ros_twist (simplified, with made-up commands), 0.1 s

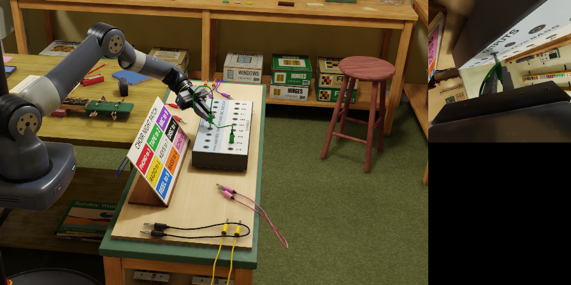R 566 379 122, 71 -56 -43, 63 78 0, 13. Base. Camera 772 -1329 998, -9 86 -49, 99 12 2

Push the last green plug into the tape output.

twist: {linear: {x: -0.002, y: -0.001, z: -0.044}, angular: {x: 0.00, y: 0.00, z: 0.00}}
gripper: {position: 0.000}
cmd_vel: {linear: {x: 0.000, y: 0.000}, angular: {z: 0.00}}
